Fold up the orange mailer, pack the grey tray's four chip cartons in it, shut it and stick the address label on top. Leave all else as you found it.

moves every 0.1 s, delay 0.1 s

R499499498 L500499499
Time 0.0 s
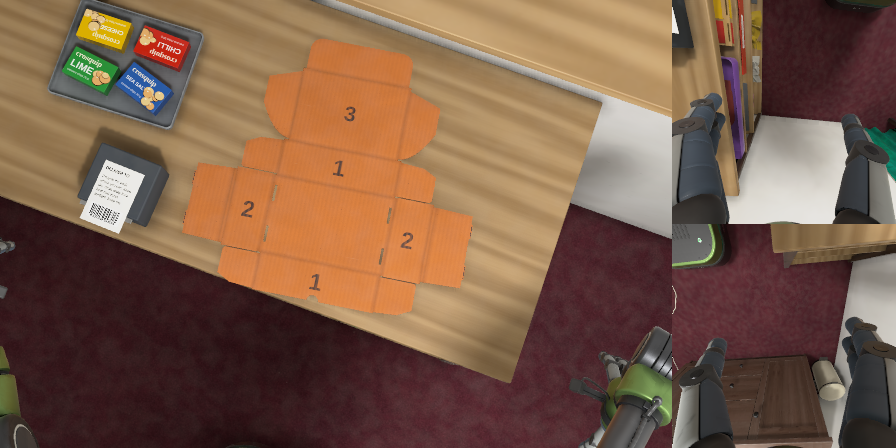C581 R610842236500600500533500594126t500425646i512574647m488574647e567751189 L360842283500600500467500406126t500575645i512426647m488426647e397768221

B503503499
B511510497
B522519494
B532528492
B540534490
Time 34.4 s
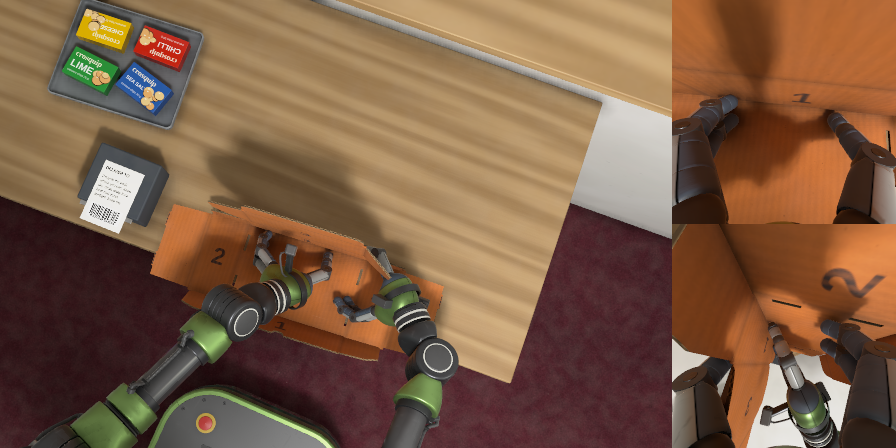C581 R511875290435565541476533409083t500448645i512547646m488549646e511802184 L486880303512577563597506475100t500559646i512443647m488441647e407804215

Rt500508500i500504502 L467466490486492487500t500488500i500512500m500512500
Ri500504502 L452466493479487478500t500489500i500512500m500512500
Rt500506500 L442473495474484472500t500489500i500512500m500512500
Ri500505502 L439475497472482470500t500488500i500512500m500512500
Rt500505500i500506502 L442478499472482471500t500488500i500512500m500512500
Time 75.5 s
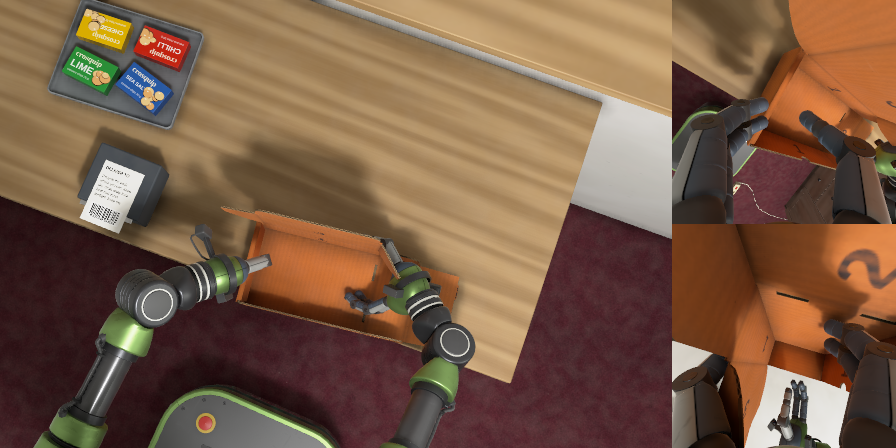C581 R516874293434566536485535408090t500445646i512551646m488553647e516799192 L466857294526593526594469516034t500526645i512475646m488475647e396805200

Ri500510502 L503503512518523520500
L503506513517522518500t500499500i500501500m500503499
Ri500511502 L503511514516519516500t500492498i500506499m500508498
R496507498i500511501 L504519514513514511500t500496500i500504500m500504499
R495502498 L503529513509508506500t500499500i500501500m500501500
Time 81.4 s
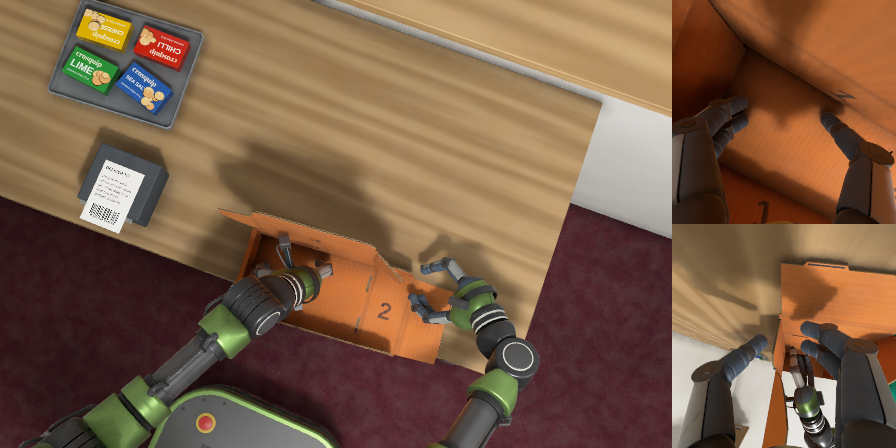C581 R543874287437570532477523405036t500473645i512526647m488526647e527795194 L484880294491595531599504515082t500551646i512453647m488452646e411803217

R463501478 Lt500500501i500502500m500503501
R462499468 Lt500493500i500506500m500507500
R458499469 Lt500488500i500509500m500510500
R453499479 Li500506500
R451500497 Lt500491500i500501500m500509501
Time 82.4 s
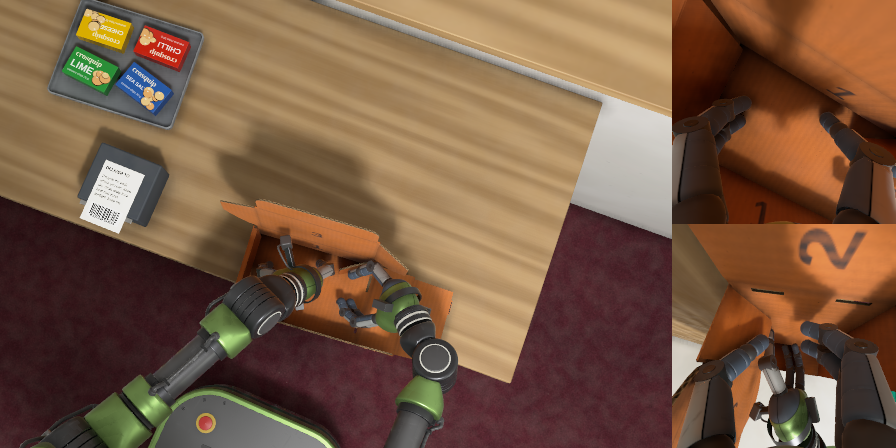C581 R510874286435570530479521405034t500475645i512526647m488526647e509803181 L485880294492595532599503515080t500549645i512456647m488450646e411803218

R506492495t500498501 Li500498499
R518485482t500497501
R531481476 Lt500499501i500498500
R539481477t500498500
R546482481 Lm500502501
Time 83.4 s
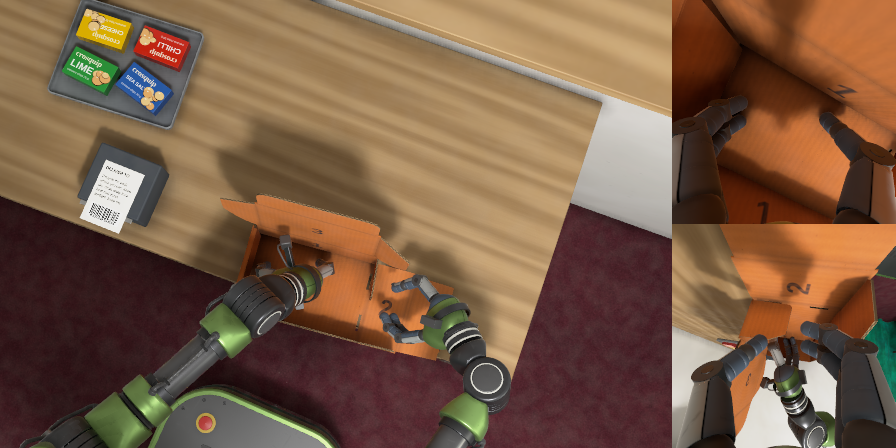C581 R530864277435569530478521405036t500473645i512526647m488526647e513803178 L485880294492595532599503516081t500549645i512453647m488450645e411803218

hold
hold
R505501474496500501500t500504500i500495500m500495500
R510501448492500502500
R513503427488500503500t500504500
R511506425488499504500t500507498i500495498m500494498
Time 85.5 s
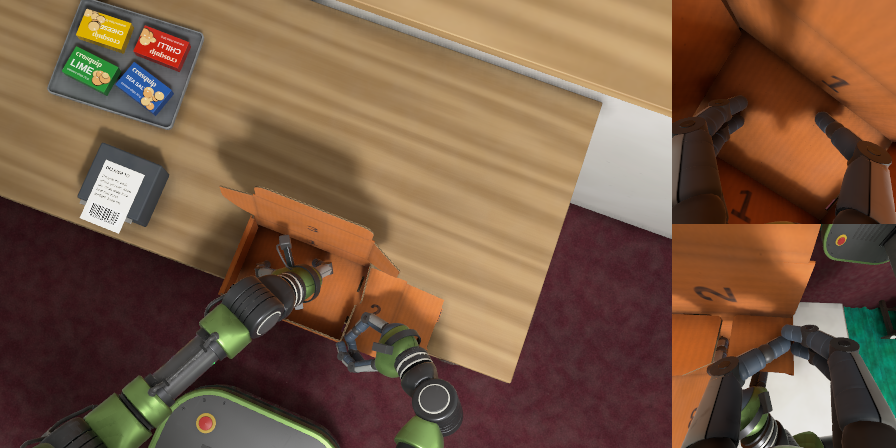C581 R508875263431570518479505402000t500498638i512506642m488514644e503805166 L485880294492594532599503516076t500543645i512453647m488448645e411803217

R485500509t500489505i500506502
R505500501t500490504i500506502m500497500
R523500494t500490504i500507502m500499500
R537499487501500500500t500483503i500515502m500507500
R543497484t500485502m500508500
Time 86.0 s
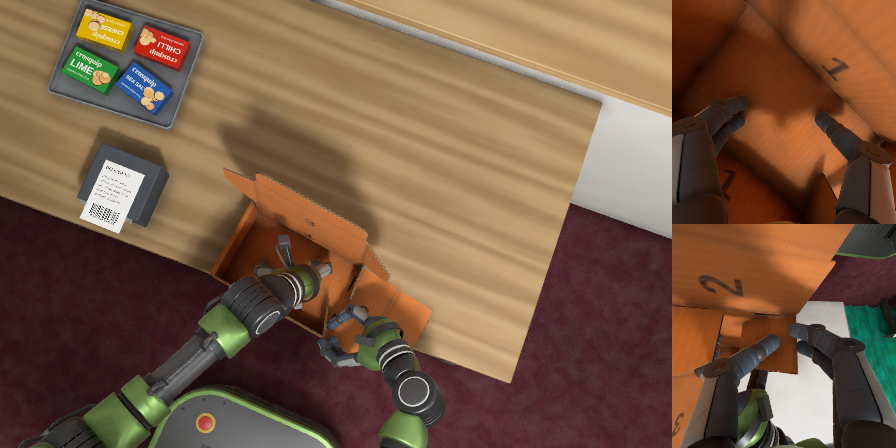C581 R504875265432571519479505402015t500485644i512515645m488520646e502805166 L484880295492594532599503516077t500544645i512453647m488449645e411803217

R544496481501500500500
R541495482t500496500
R529497487
hold
R505500498
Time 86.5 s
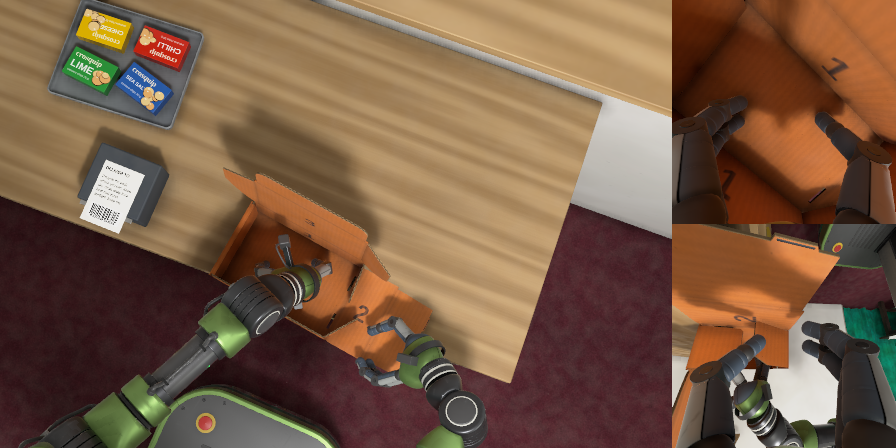C581 R521873258432570520478506403040t500471646i512528647m488528647e504805167 L484880295492594532599503516076t500544645i512453647m488448645e411803217

hold
hold
hold
R486501497500507500500t500505500i500495500m500495500 L497502495
R471503494500514500500 L496493497498502502500
R459504491500519500500t500505500i500495500m500495500 L490491507499507502500
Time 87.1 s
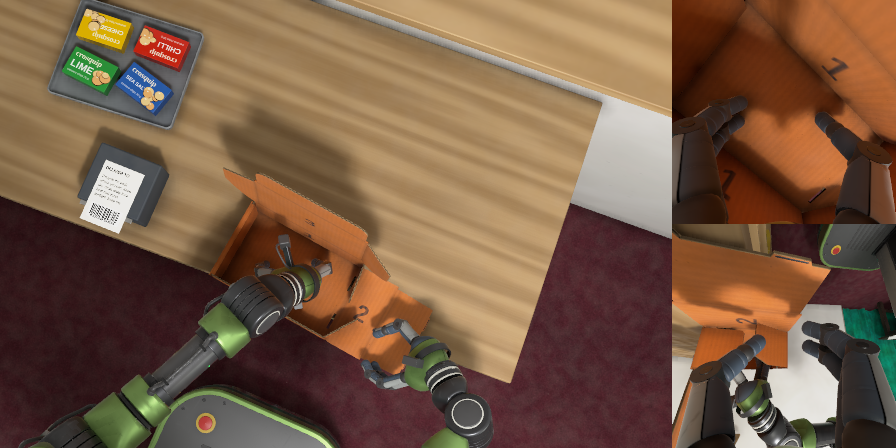C581 R522873257432570521477506403038t500472646i512527647m488527647e504805167 L484880294492594532599503516076t500544645i512453647m488449646e411803217

R458502490500519500500t500503499i500497499 L485492519500513501500t500504500i500499500
R470500492501514500500t500512496i500491497m500491497 L483499522500514501500t500502500
R484500495t500504499i500497499m500497499 L487508519500511500500
Rt500510497i500492498m500492498 L492515511
Rt500495503i500503502m500503502 L497517506500503500500
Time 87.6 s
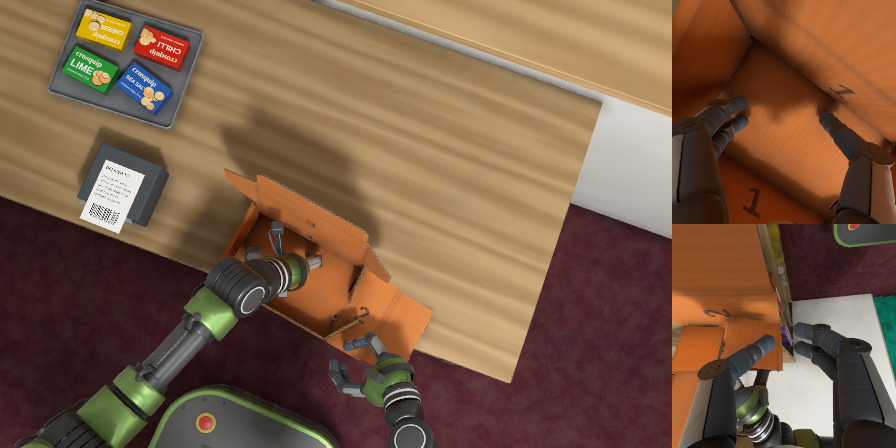C581 R508874254439571535456506410018t500482643i512518645m488518645e493804150 L479879300495595532600505502080t500549646i512452647m488452646e410803219

Rt500495502 L498515500
hold
Lm500501501
Rm500501500
Lt500502501m500502502
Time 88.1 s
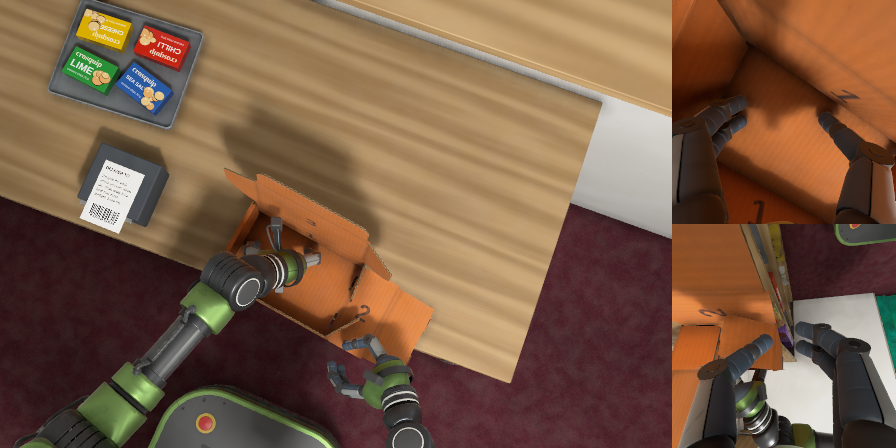C581 R508874254439570536456507411025t500478645i512520647m488520647e493804150 L479880302497595532600503499079t500548645i512452647m488451645e411803221

hold
Lt500503501
Lm500502502
R500501502
Lm500503502
Lt500504501
hold
Lm500503502
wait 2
R492502512499500500500 Lt500504500
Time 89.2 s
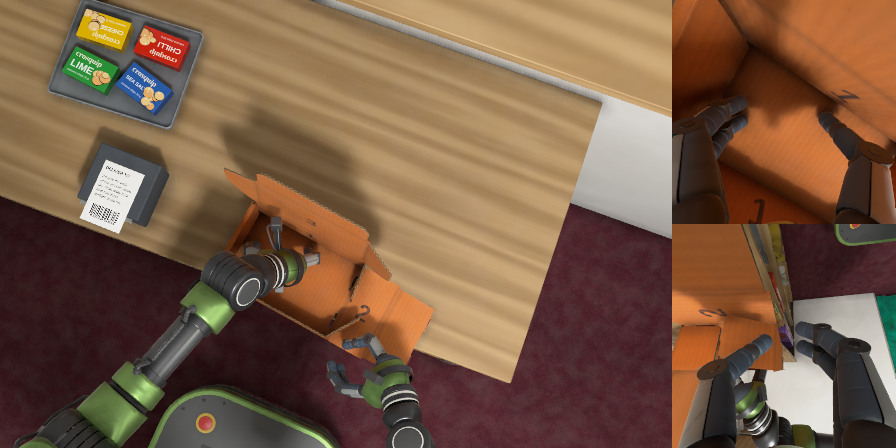C581 R508874254438570536456507411025t500478645i512521647m488521647e493804151 L479880302497595532600504499079t500548646i512452647m488452647e411803221

R483503522t500503500i500497500m500497500
R476503528t500506498i500495498m500495498 Lt500505500
R473502528499500501500t500502500i500497500m500497500
R472501525t500504499i500496499m500496499
R471501523500499501500t500510496i500491497m500492497
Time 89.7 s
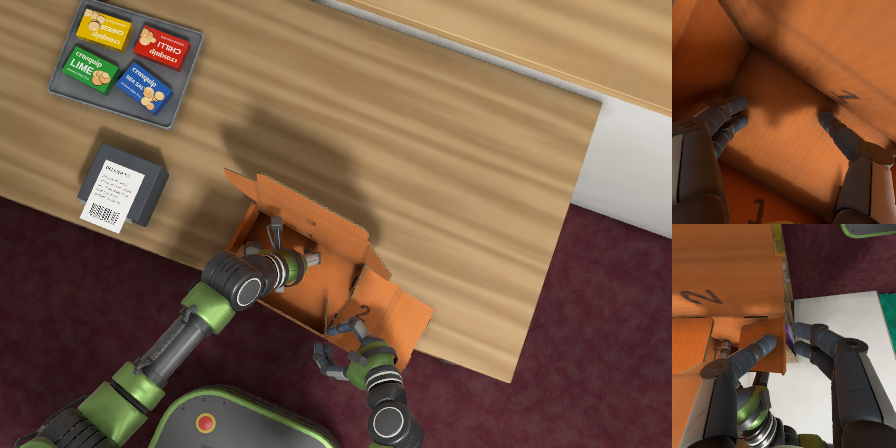C581 R500875262438570535456505411018t500482644i512517646m488517646e496804153 L479880302496595532600504499079t500548645i512452647m488452647e411803221

R471501521t500508497i500493498m500493498
R473501519501499501500t500507498i500494499m500494499
R481500514t500492504i500505502m500505502 Lt500506500
R492500508t500485505i500510502m500511503
R508500497500500500500t500482504i500513501m500514502 Lm500503501
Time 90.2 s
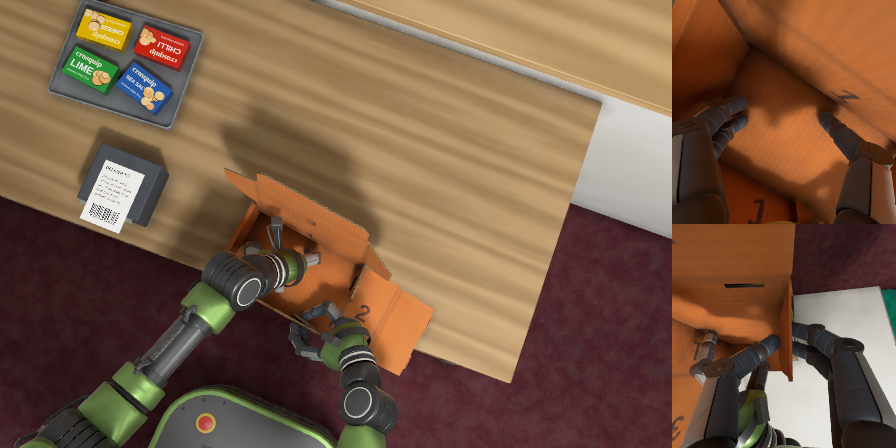C581 R489875270437570535456506410012t500485644i512515646m488514645e499805157 L479880302496595532600504499080t500548645i512452647m488452647e411803221

R523500486499501499500t500489502i500506501m500506501
R532499478t500487500i500507500m500508500
R536498475t500490499
R536496474500500499500t500494499
R535496475t500504499
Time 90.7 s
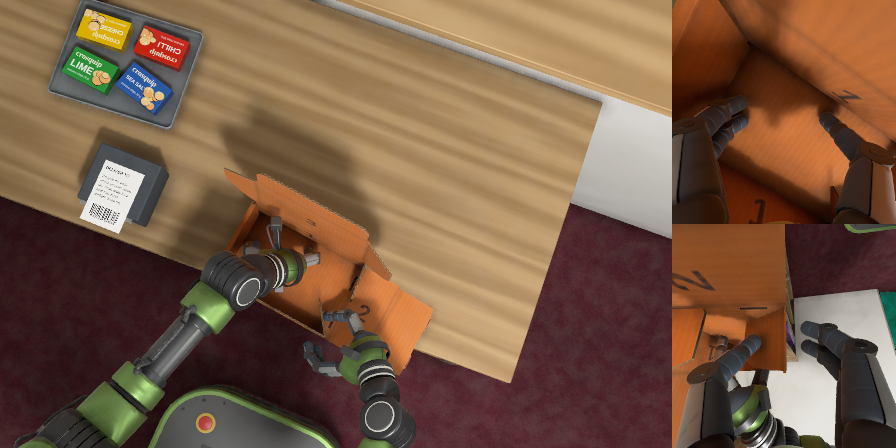C581 R499874262438570535456505410046t500464646i512527647m488527647e497804154 L479880302496595532600504499080t500549645i512452647m488452646e411803221

R525497482t500507500
R513499491500500500500t500506500
hold
Lt500506501
hold
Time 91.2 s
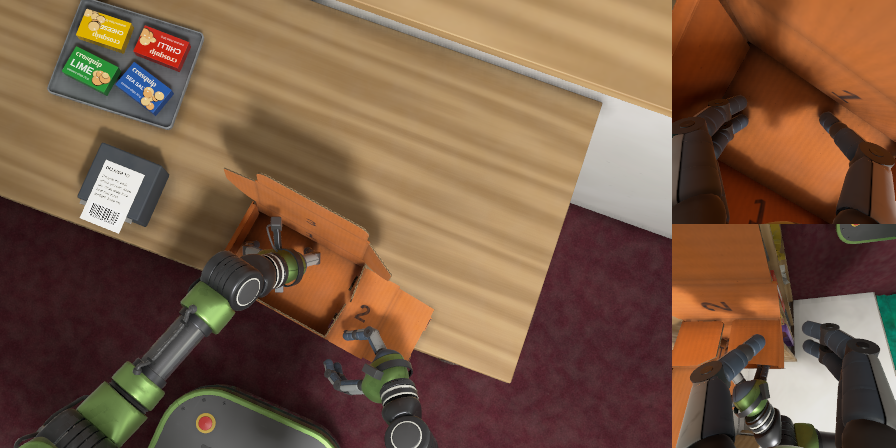C581 R507873256438570535456506410041t500470646i512528647m488528647e494804151 L479880302496595532600504499080t500549645i512452647m488452646e411803221

hold
Lm500502501
Lt500506500
R501502502
hold
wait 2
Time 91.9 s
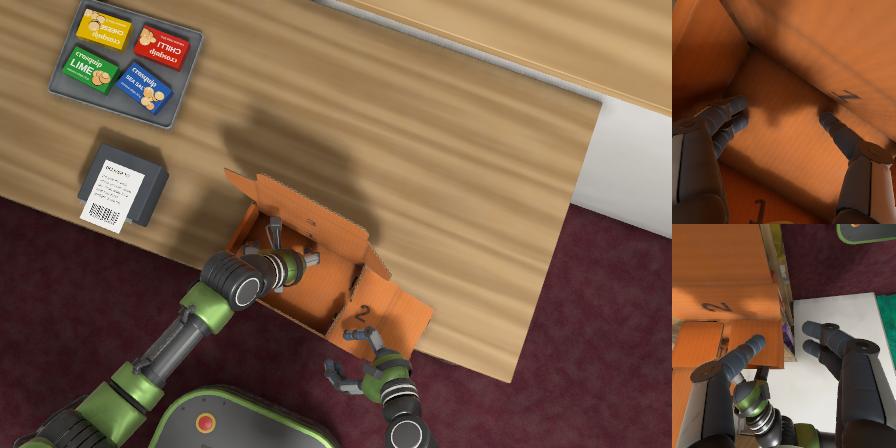C581 R507873256438570535456506410041t500470646i512528647m488528647e494804152 L479880302497595532600504499080t500549646i512452647m488452646e411803220

R522505488505501497500t500497500i500504500m500503500
R543509474510501495500t500491500i500510500m500510500 Lm500501502
R560513462514502492500
R563515461515501492500
R556521465514501492500
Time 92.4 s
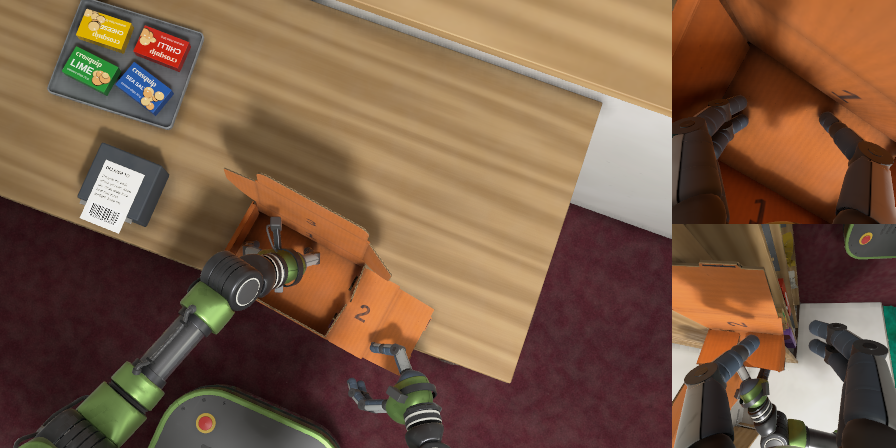C581 R521876248443569544455519413057t500463646i512536647m488536647e491804152 L479880302497595532600504499080t500549646i512452647m488452647e411803221

R546528473513501493500 Lt500506499m500501501
R526537485509501494500
R508540496506501496500
R489525506
R479502512 Lt500507500
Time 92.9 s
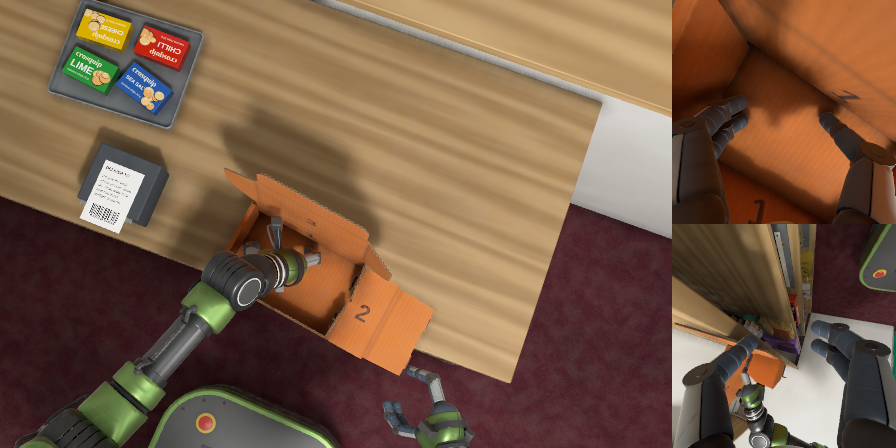C581 R535888239449566556456536418059t500462646i512538647m488538647e496805160 L479880302496595532600504499080t500549645i512452647m488452646e411803221

R478474512500499499500
R481455510501497498500 Lt500507501
R480446510504495496500
R475446513507493493500t500499499 Lt500507501
R467452519511490490500
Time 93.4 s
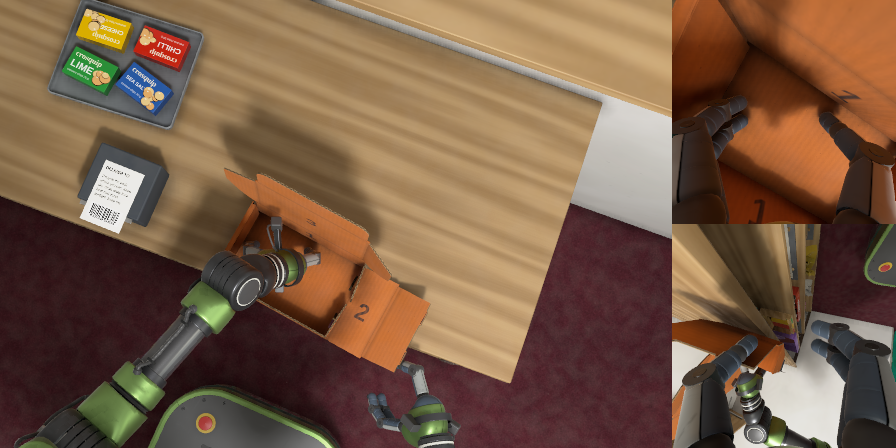C581 R526875243450566555461540417059t500461646i512538647m488538647e489804154 L479880302497595532600504499080t500549645i512452647m488452646e411803221

R460460524514488487500
R456472528517485485500
R457482529518485484500
R470492522514489488500 Lt500507500
R484497513
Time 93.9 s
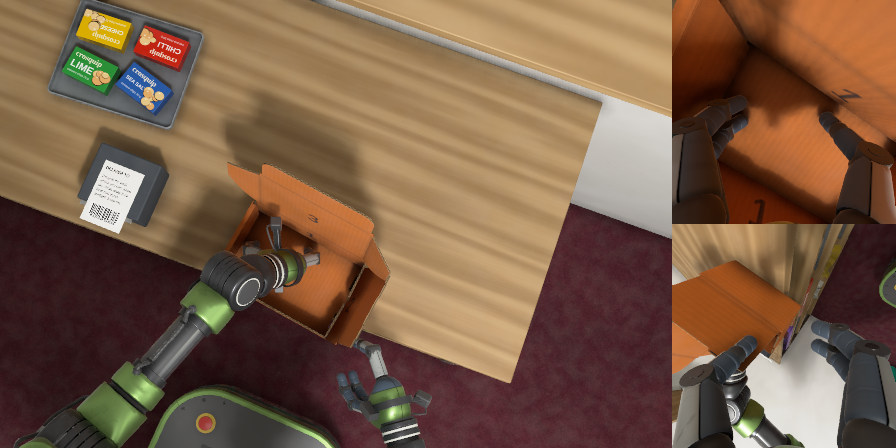C581 R510861253453564560486562423059t500461645i512538647m488538647e486802144 L479880302497595532600504499080t500549646i512452647m488452647e411803221

Lt500508500m500501501
Rt500498501
hold
hold
R490503507510501495500
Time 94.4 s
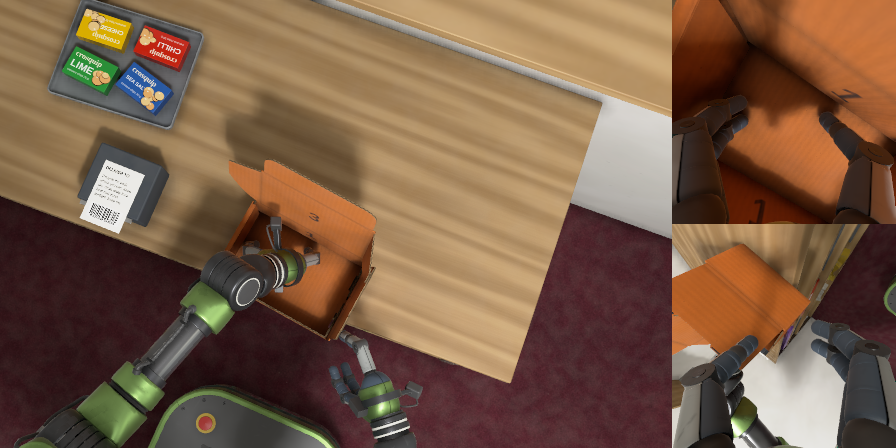C581 R507860255453563562491566426059t500462645i512538647m488538647e487802143 L479880302497595532600504499080t500549646i512452647m488452646e411803220

R482505512518502491500
R477506514516502491500t500496500
R480506515508500494500
R486505517499494496500
R491506521494487495500
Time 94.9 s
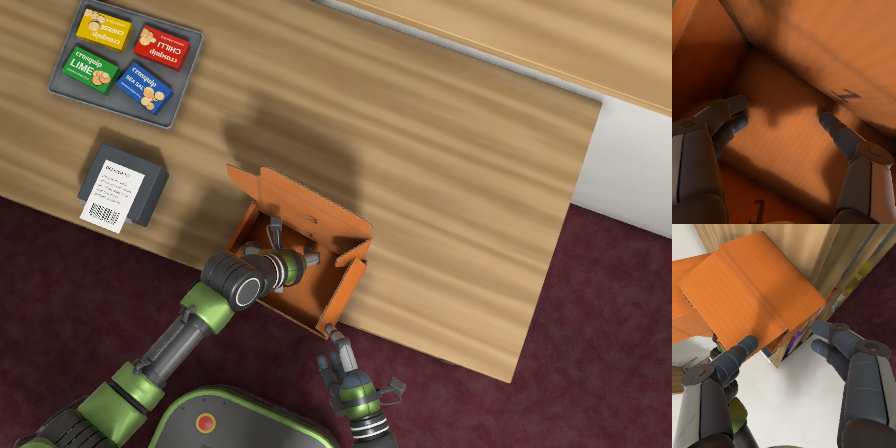C581 R501862259460556572496578437059t500462645i512538647m488538647e489802141 L479880302497595532600504499080t500549646i512452647m488452646e411803221

R497506522491485493500t500496501
R500507521488485492500t500496501
R501507519485488492500
R501508517483491491500 Lm500500502
R500510515479495490500i500498500m500499500
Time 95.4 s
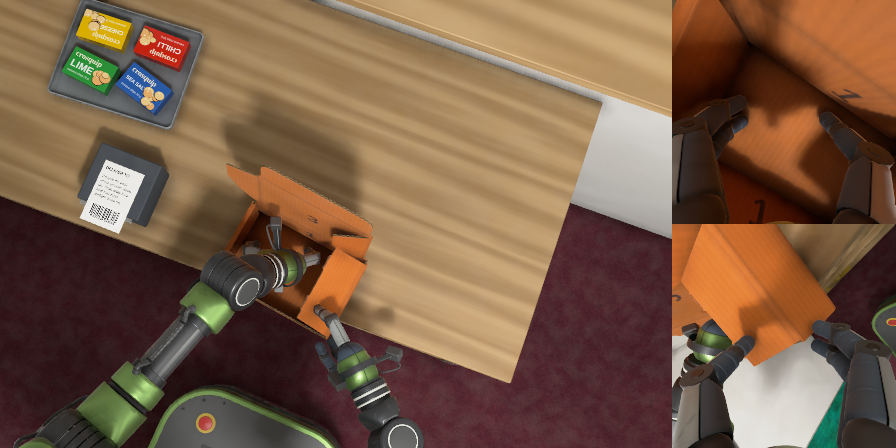C581 R499863266454569555516568428064t500458646i512539647m488538647e495804150 L479880302497595532600504499080t500549646i512452647m488452646e411803221

R499512513478498490500t500506499i500494499m500495499
R500516511480500492500t500507499 Lt500508499
R500519508486500495500
R501517505492500497500
R501513503 L498515499
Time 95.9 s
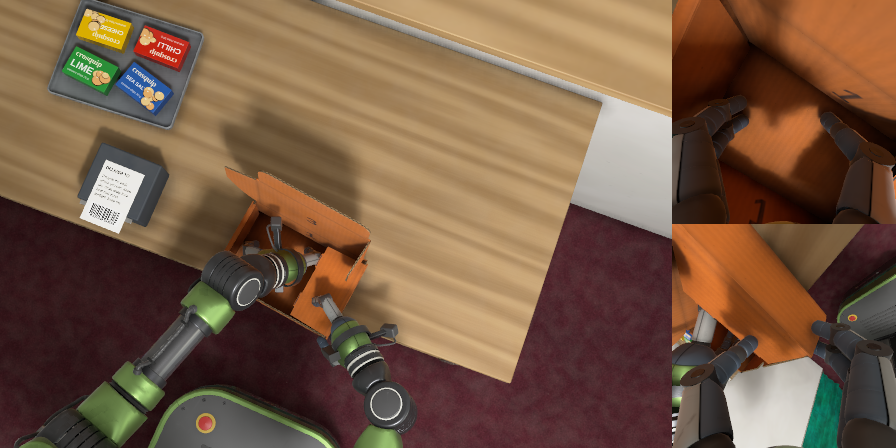C581 R499868269461585534525546415057t500462645i512538646m488535646e499805157 L479880302496595532600504499081t500550645i512452647m488453647e411803221

Rt500503500i500495500 Lm500499501
Rt500505500i500495500m500496500
R501503503499501500500t500503500i500496500m500497500 Lt500507500m500499501
Rt500501500m500498500
Ri500497500 Lt500506501m500499501
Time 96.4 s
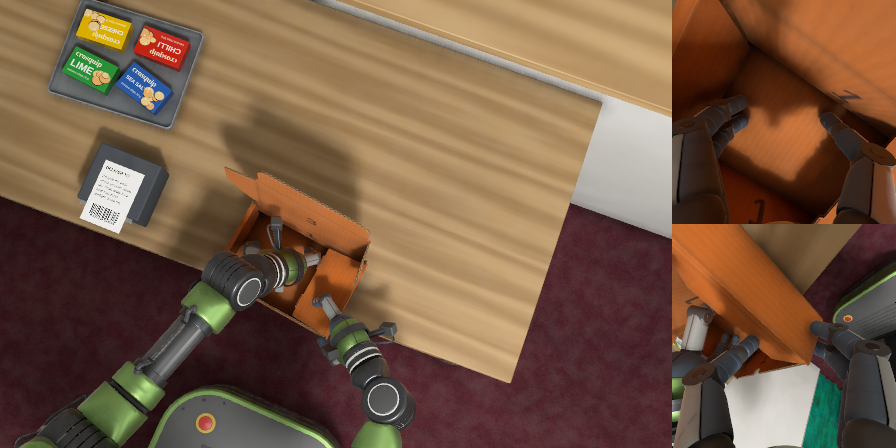C581 R499870269462587532526543413054t500464645i512536646m488534646e499805159 L479880302496595532600504499081t500550645i512452647m488452647e411803221

Rt500500501m500499500
R501506503497500499500t500504500i500495500m500496500 Lm500499501
R501511504492500497500
R501516505488500494500
R501519505485501492500
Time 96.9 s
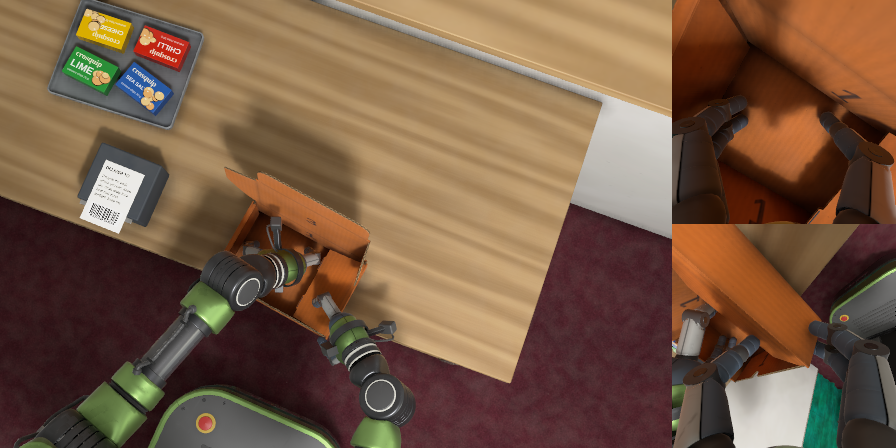C581 R499871270464589527527538411052t500465645i512535646m488534646e500805160 L479880302497595532600504499080t500549646i512452647m488452646e411803221

R501520504483500490500t500503499i500496500m500495500
R501518504481498488500t500504499m500494500 Lt500506500
R501516503480496488500t500504500i500497500
R501514502482495489500t500504500i500497500m500494500
R501511501486494491500t500508499i500493499m500490499
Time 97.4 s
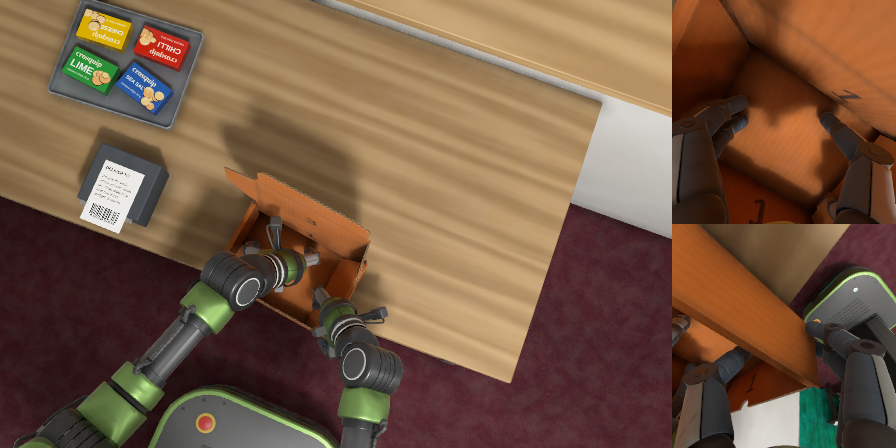C581 R498878270478597503533511406046t500468644i512531646m488532646e502805169 L479880302497595532600504499081t500550646i512452647m488452646e411803221

R502508499491494494500t500509498i500492499m500489498
R502505498495494497500t500509498i500492499m500488498
R503504498497494499500t500509498i500492499m500488498
R503503499498495499500t500508499i500492499m500488498 Lt500505500
R503503499498496499500t500508499i500491499m500488498
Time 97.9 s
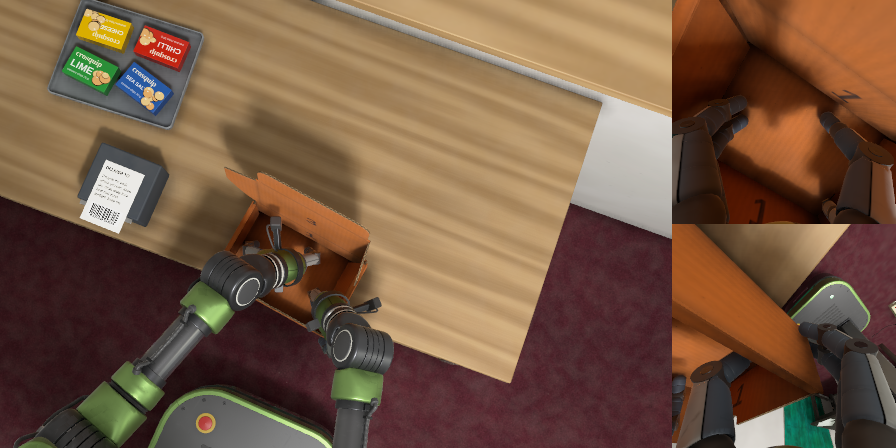C581 R498880268485598491541498409030t500477643i512523645m488524645e502804175 L479880302497595532600504499081t500550646i512452647m488452646e411803221

R503503499498497499500t500509498i500491498m500487497 Lm500498502
R504503498t500511497i500490498m500487497
R504503498t500512497m500487497
R504503498499499500500t500513496i500490497 Lm500498501
R504503497t500514496i500490497m500487497
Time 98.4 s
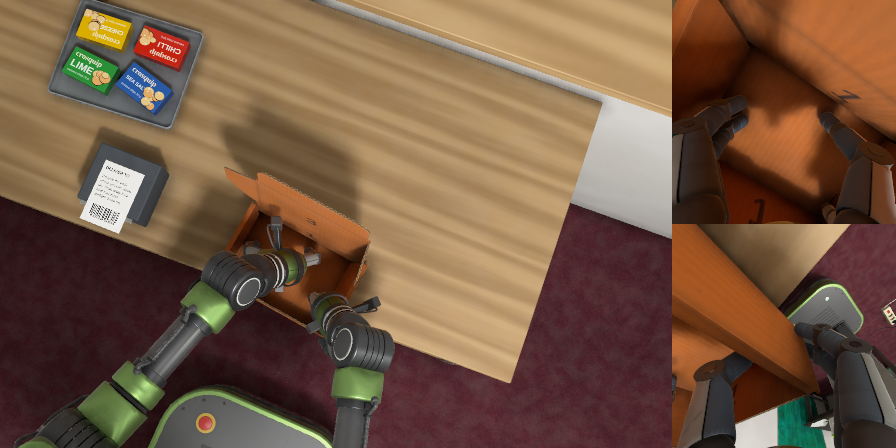C581 R499879267486598489544496410024t500478643i512519645m488520645e502804175 L479880302496595532600504499080t500549646i512452647m488452647e411803221

R505503497t500516495i500490497m500487496
R505503496
R505503496t500518494i500489497m500487496
R505503496t500519493m500487495
R505503496t500520492i500489496m500487495 Lt500504500
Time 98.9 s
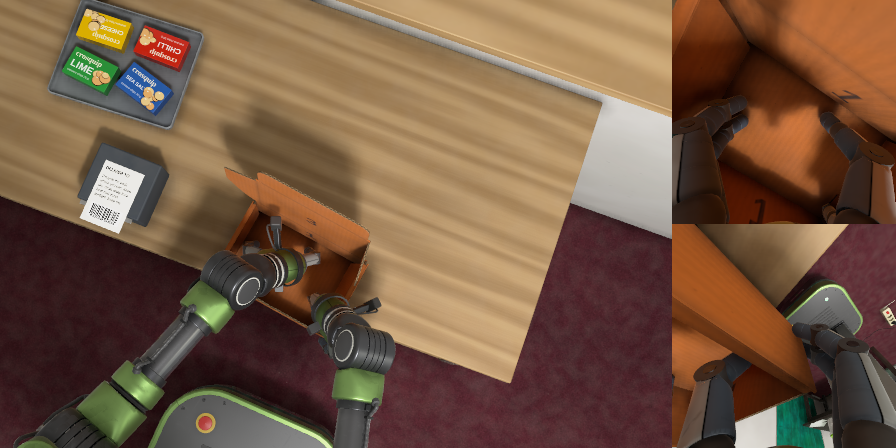C581 R499879267486598489545496411023t500477644i512517645m488517645e502804175 L479880302497595532600504499081t500550646i512452647m488452646e411803221

hold
Rt500522492i500489496m500487495
Rt500522492i500488496m500486495 Lt500504500
Rt500521492i500488496m500485495
R501501501500500500500t500520492i500487495m500484494 Lt500504500
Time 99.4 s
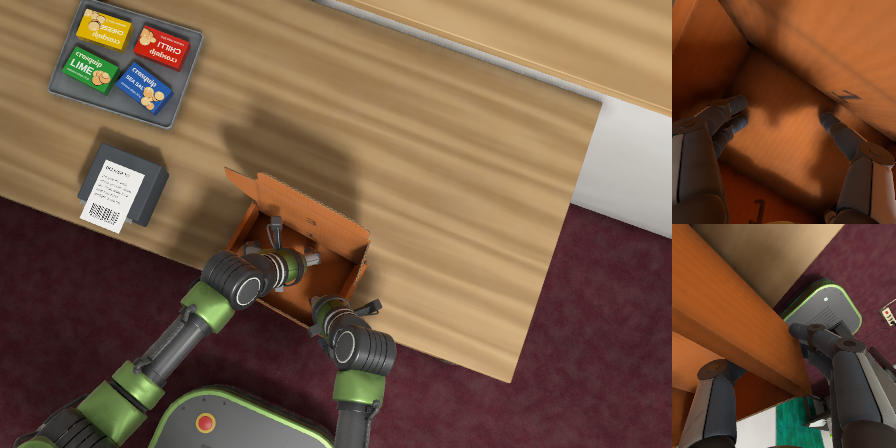C581 R499880266486598489545496411013t500484642i512513645m488513644e502804174 L479880302497595532600504499081t500549645i512452647m488452646e411803221

Rt500520491i500486494m500484493
Rt500519492i500485494m500483493
R501500503i500483493m500481492
Ri500482492m500480491
R500501502500500500500t500515493i500481492m500480491
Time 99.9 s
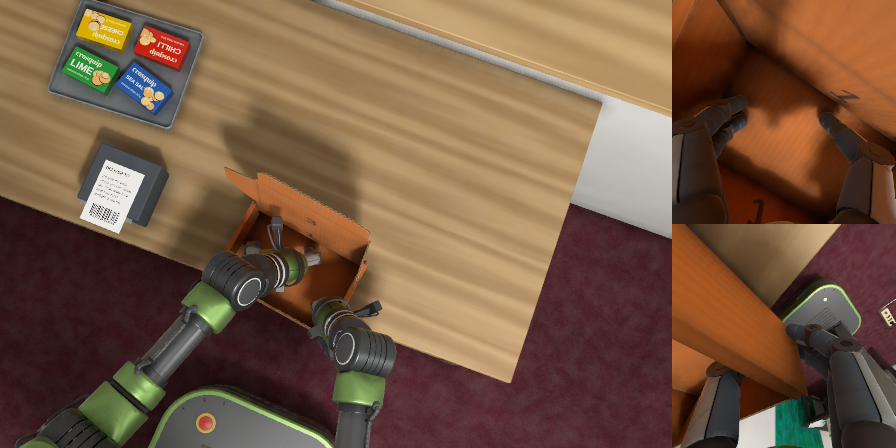C581 R499880265486598488545496411000t500493640i512510644m488510644e502804174 L480880302496595532600504499080t500549645i512452647m488451646e411803221

R500501502
Ri500481491
Lt500505501m500500502
hold
Rt500508496i500489495m500489495
R502501503499500501500t500501500i500499500m500499500
R503501503t500499500i500501500m500501500 Lt500506500
Rt500498500i500502500m500502500 Lm500500501
